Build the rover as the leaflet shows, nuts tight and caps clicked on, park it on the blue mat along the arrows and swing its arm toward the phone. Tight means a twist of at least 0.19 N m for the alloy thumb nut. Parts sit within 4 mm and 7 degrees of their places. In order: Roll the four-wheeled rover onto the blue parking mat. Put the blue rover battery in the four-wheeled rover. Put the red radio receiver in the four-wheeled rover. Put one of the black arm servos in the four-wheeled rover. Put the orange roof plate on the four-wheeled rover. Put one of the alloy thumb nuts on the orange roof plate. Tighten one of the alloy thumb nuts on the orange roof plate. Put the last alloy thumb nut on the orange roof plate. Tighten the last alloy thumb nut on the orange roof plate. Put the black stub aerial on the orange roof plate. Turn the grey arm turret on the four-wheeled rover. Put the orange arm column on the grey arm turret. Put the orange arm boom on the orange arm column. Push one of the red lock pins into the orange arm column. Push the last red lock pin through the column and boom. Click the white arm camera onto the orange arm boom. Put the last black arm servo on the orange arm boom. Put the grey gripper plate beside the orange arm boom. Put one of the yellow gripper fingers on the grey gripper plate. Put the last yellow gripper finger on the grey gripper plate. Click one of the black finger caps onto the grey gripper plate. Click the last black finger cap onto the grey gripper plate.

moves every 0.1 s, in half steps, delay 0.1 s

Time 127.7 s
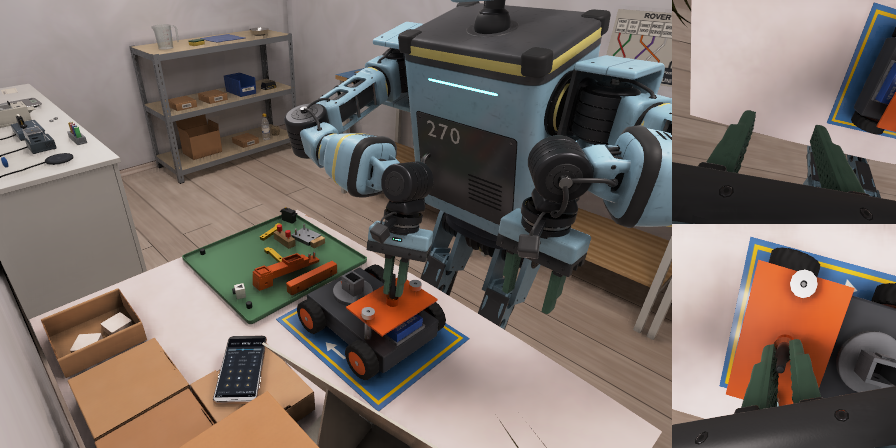C531 R521646426489597478407499538013e482590500 L569619391500600500435500576055e645569381

R500524500
hold
R500526502
hold
hold
R500518502
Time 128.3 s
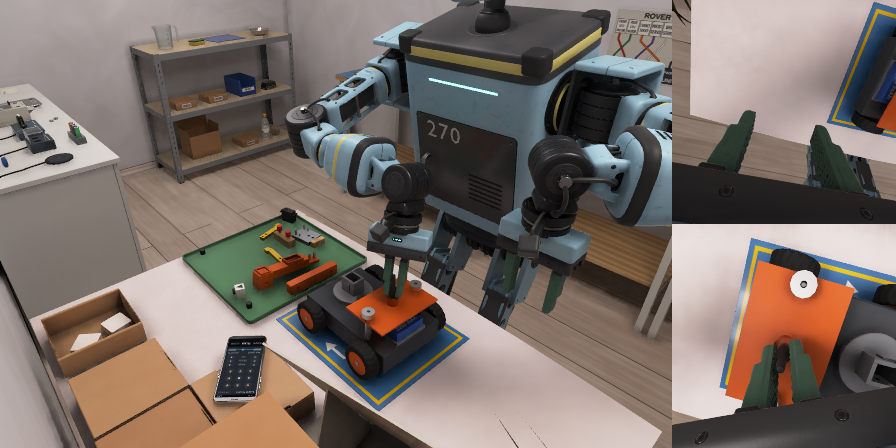C531 R521646426489597477407499538013e482590500 L569619391500600500435500576055e645569381

R500510502
R500504502
R500498502
R500496502
hold
hold
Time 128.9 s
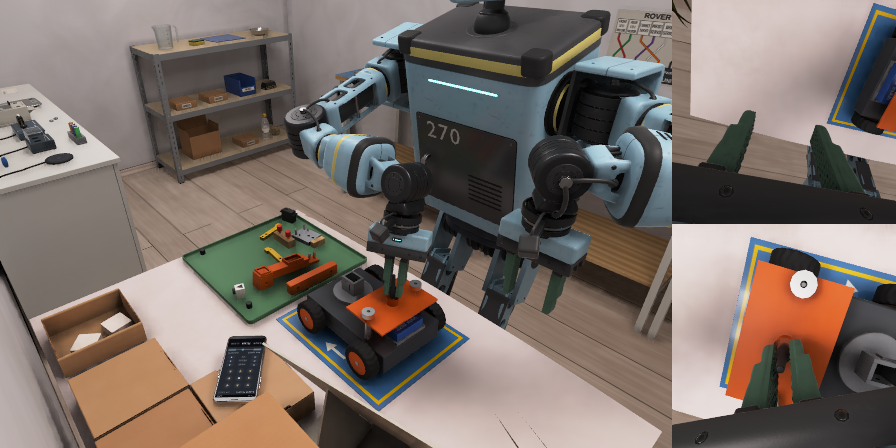C531 R521646426490597477407499538013e481590500 L569619390500600500435500576055e645569381

hold
hold
R500498502
R500500502502500500510
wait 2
R500502500
hold
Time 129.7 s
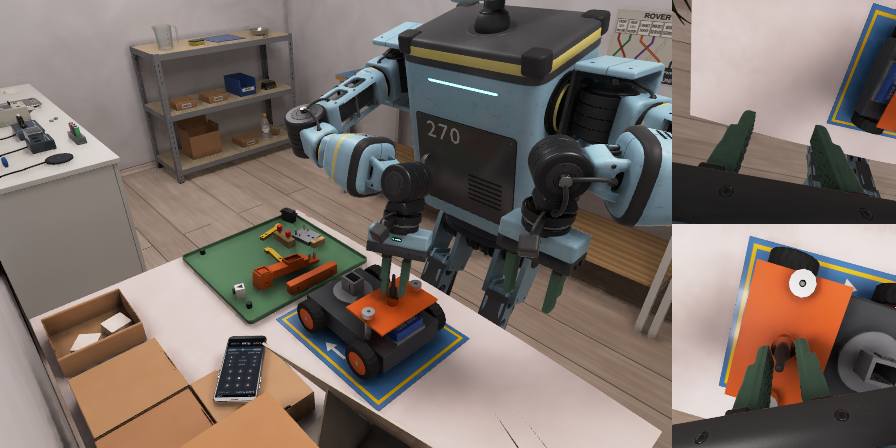C531 R521646426489597478407498538023e482590500 L569619390500600500435500576055e645569381

hold
hold
R500480500
R500458500500502498500
R500438500502506498500
R502432502505510497533e497460491
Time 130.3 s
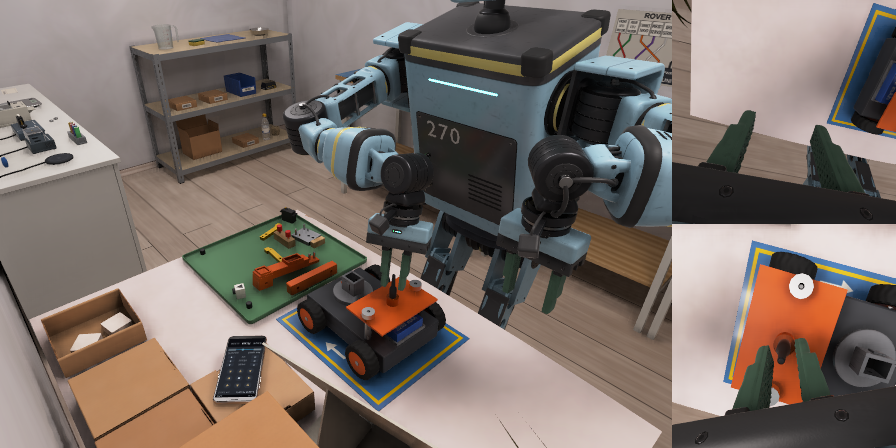C531 R521638426490597479408499540023e481586500 L569619390500600500435500576055e645569381

R497434506505514493500e497460493
R492448513507520491500e494474501
R475480531512526490500
R460514549514530490500
R448542565514532490500
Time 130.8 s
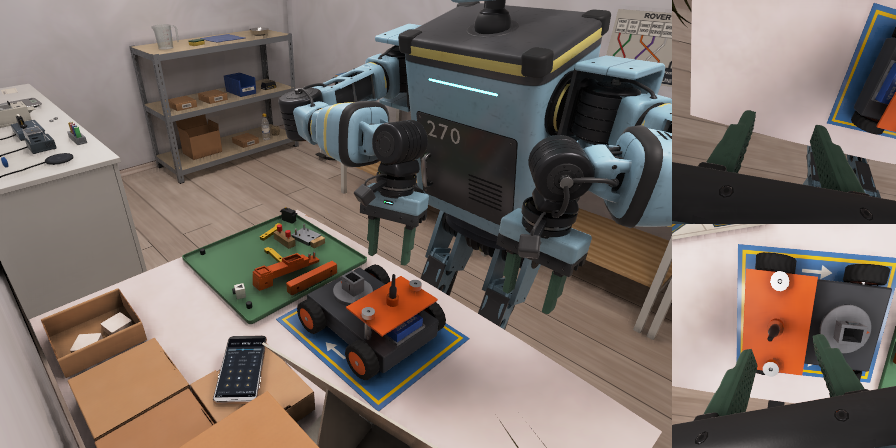C531 R517629433494599489418502558056e477582503 L569619390500600500435500576055e645569381

R441560572514532490500
R443568570513530492500
R455564558511526494500
R472556536509516497500
R487544516504506499500
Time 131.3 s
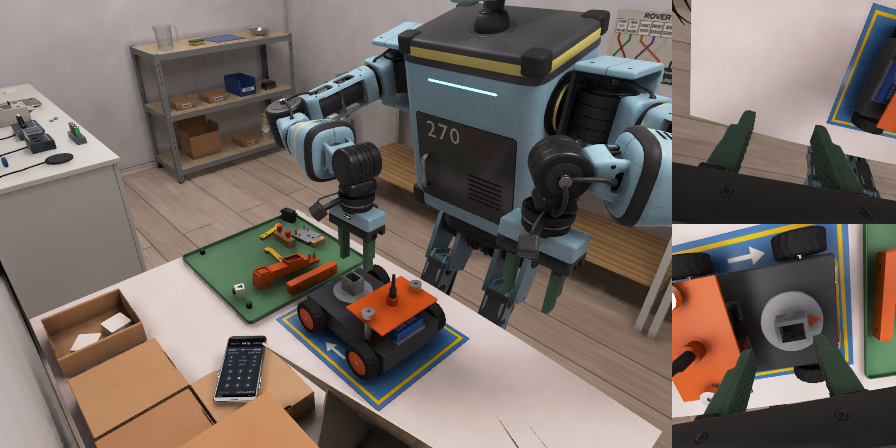C531 R504645449499600500435500576056e469592517 L568619391500600500435500576055e645569381

R495524503
hold
hold
hold
R500516500
R500534500502502502500
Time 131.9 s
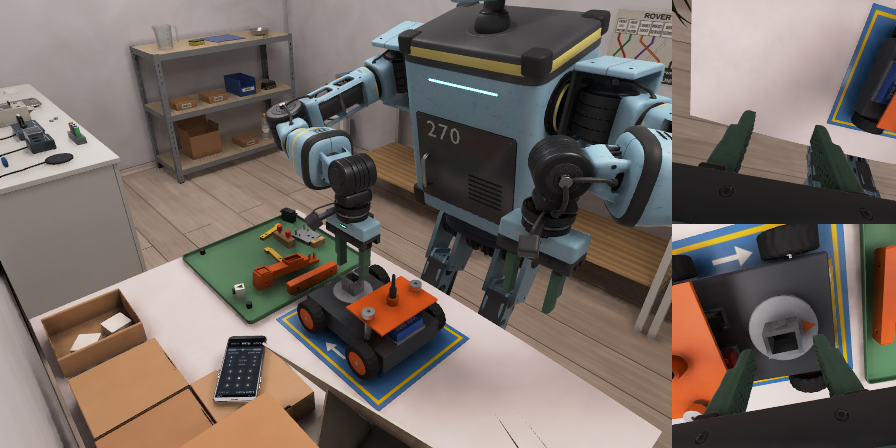C531 R503648449500600500435500576056e469593518 L569619390500600500435500576055e645569381

R502540500
R502534498
R500522500
hold
hold
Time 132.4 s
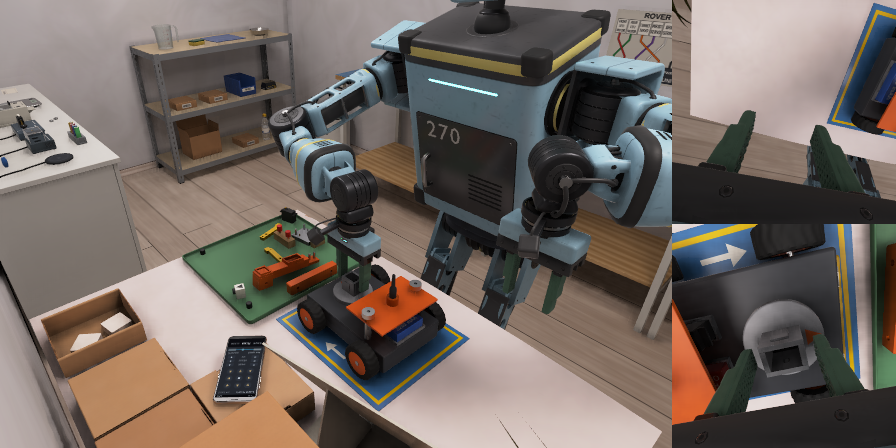C531 R503657449499600501436498577056e471597518 L569619390500600500435500576055e645569381

R500500500498500500493
hold
R500500500500500500493
hold
R500500500500500500493
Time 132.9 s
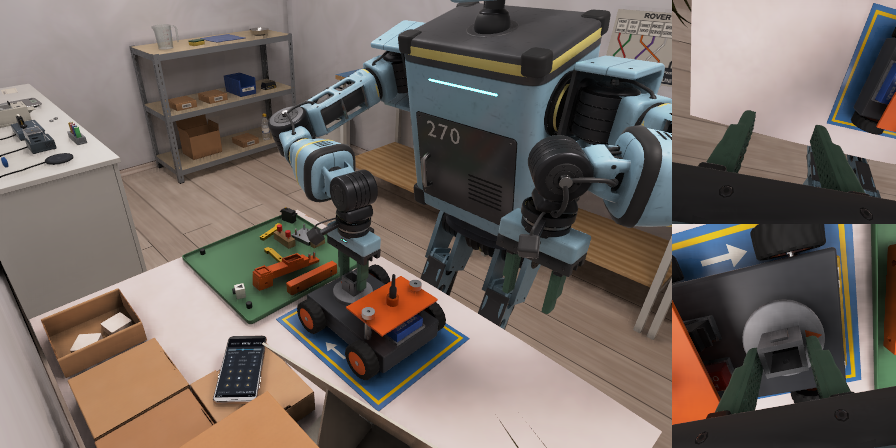C531 R503657449499600500436499577042e471597518 L569619390500600500435500576055e645569381

hold
R500500500500500500493
hold
hold
R500500500500500500504
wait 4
R500500500500488500500
R500500500500474500500
R500500500500458500500
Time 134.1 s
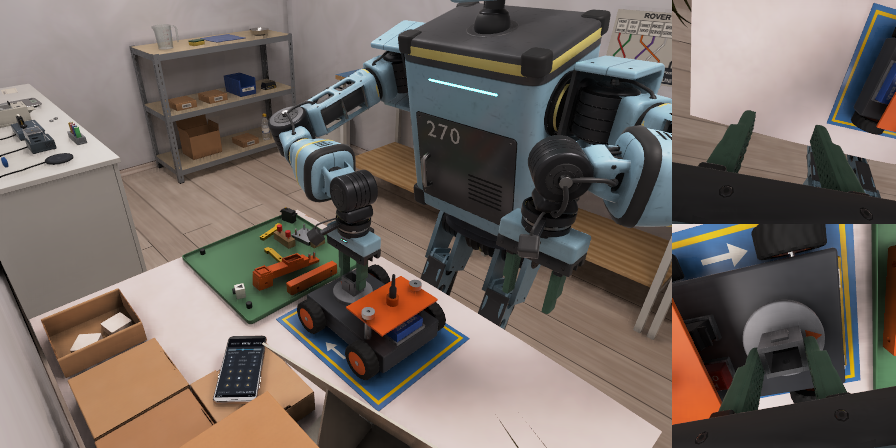C531 R503657449499600500434499575039e471597518 L569619390500600500435500576055e645569381

R500500500500448500500
R500500500500442500500
R500500500502440500500
R500500500502438500500
R500500500502438500500
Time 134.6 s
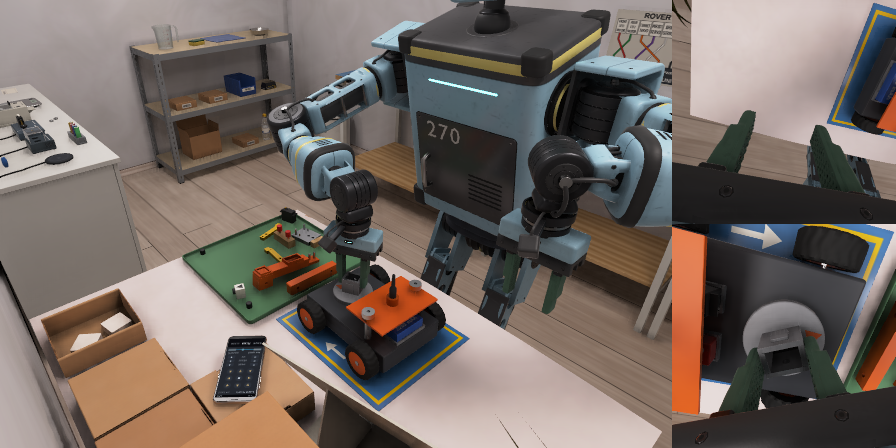C531 R503657449499600500407499536039e470595518 L569619390500600500435500576055e645569381

R500500500502438500500
R500500500502438500500
R500500500502438500500
R500500500502438500500
R500500500502440500500
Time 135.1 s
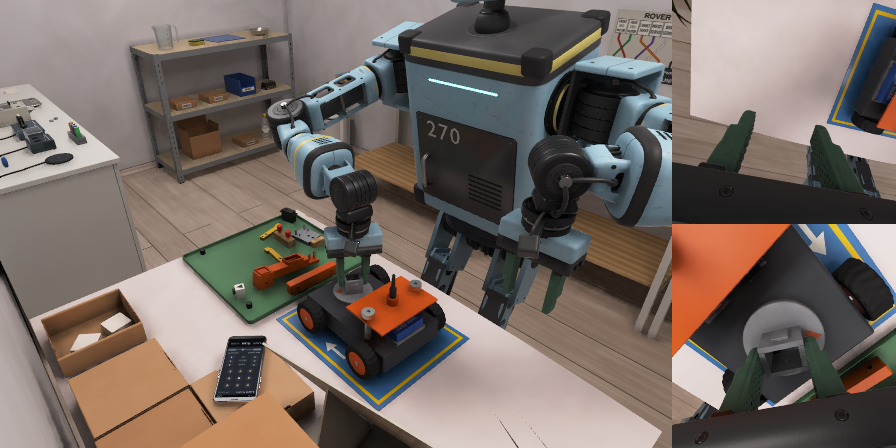C531 R503657449499600500403499474039e469591517 L569619390500600500435500576055e645569381

R500500500502444500500
R500500500502456500500
R500500500500468500500
R500500500500482500500
hold
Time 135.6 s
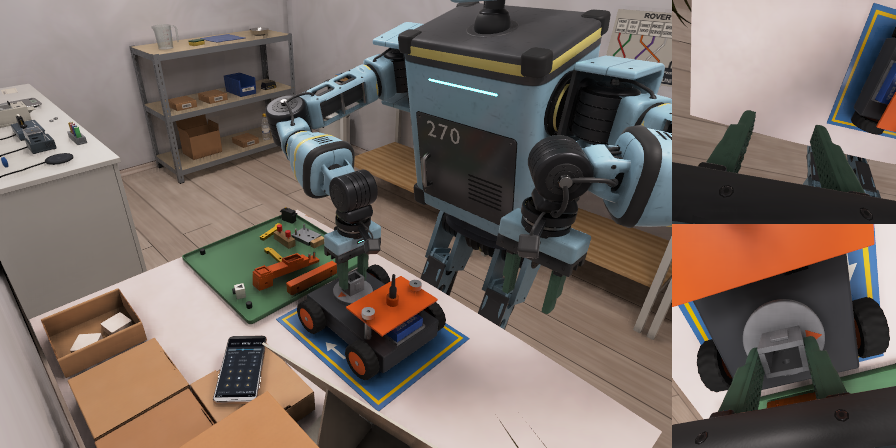C531 R503657449499600500421499439039e469590517 L569619390500600500435500576055e645569381

hold
R500500500500500500514
hold
hold
hold
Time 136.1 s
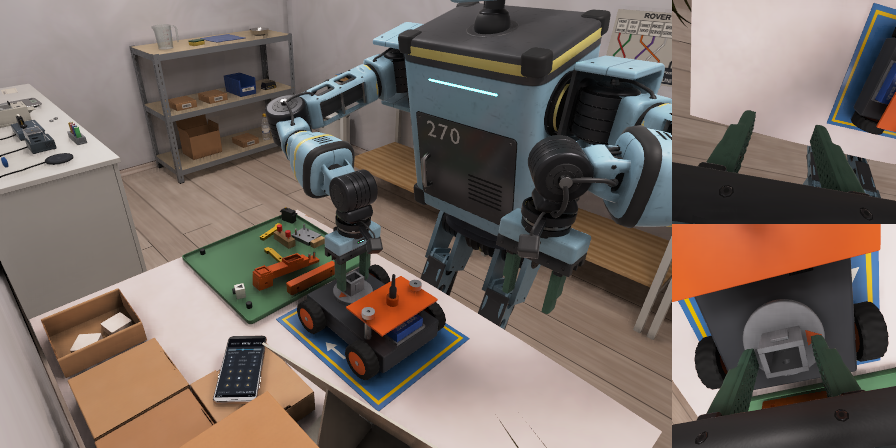C531 R503657449499600500422499437053e469590517 L569619390500600500435500576055e645569381

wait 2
R500480502502498500500
R500460502502494498500
R500448502505484493500
R497450508508470485493
R483466518511458479500
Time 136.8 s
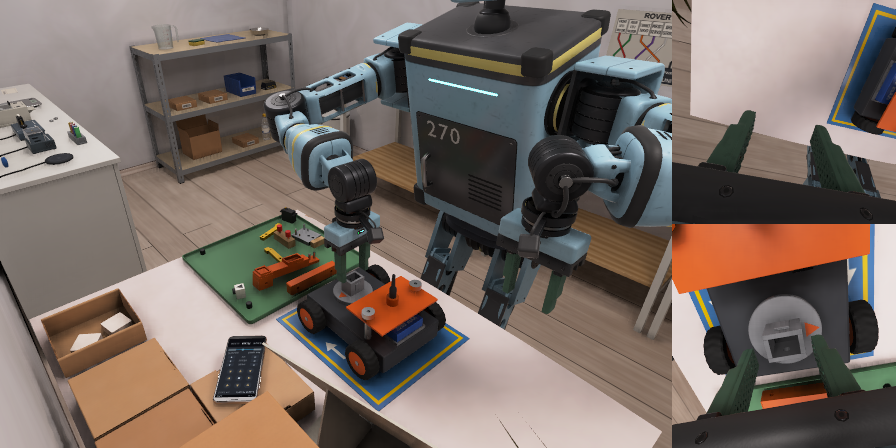C531 R503650449501600502426502433053e468586517 L569619390500600500435500576055e645569381

R469488532512448475500
R455506546511440469493
R445514557508436463500
R441520560504434458500
R439522560503436456500
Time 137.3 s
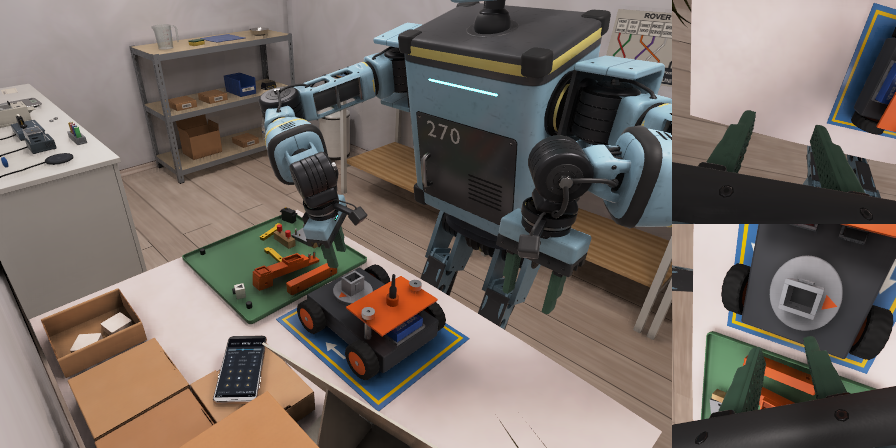C531 R492647461524595519477525406039e464588526 L569619390500600500435500576055e645569381

R439526558499438455500
R443530554495438453500
R455538546491442452497
R468544536489448452500
R485552522490454458500
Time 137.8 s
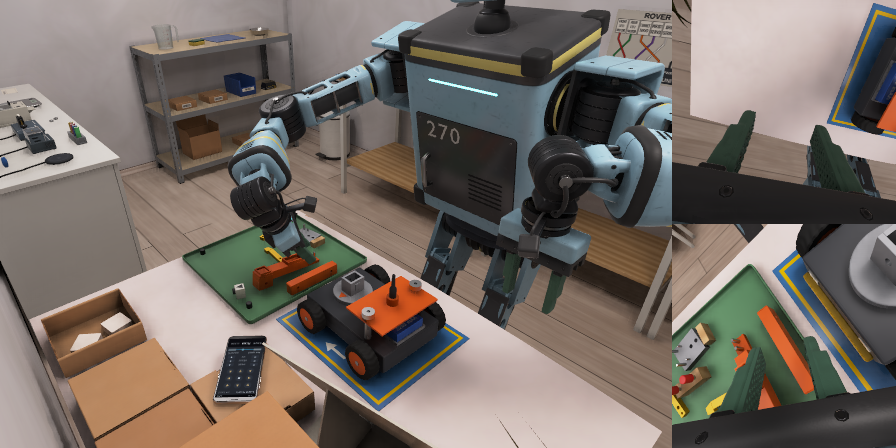C531 R478655475548580537540517410036e466596528 L569619390500600500435500576055e645569381

R501554510491464464500
R511546506493478477500
R513532508496490489500
R511520510
R509512509
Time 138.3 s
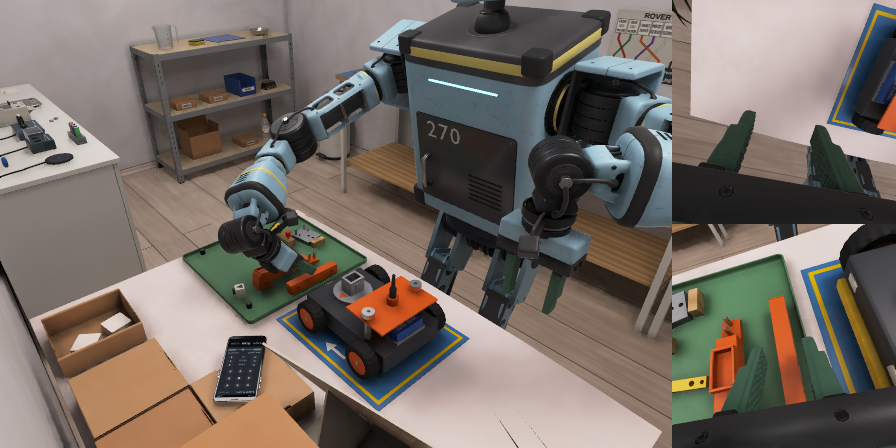C531 R478667478557570544562500421036e471603523 L569619390500600500435500576055e645569381

R505506505
R502502500
hold
hold
R509512505500498500500
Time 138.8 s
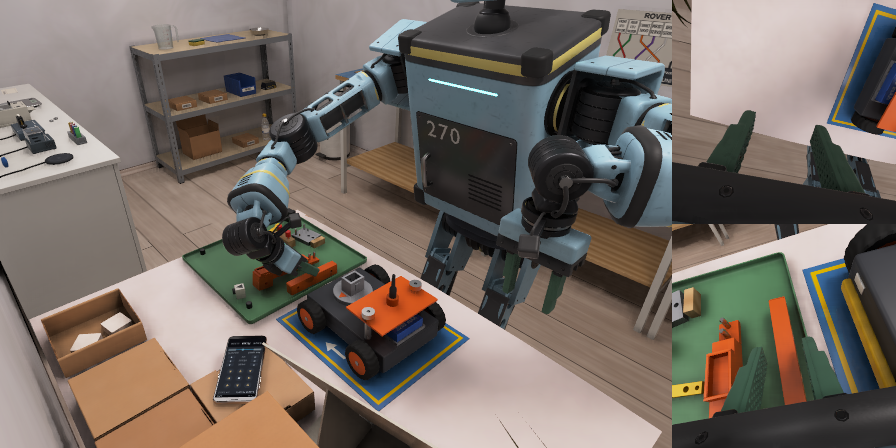C531 R479668479556570544561500421036e471603524 L569619390500600500435500576055e645569381

R518524513
R522528517502498500500
R518524515
R513516510
hold
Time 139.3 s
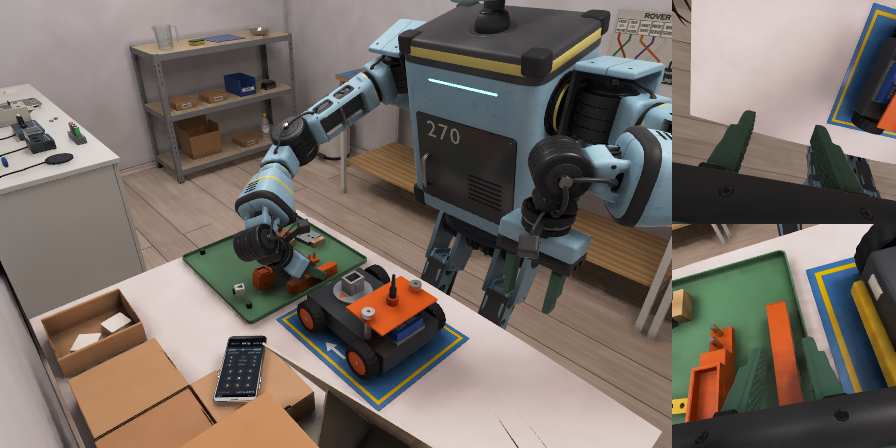C531 R484674482555570545563501422036e471607526 L569619390500600500435500576055e645569381

R500500500
R500500500500500500465
hold
R500500500
hold
hold
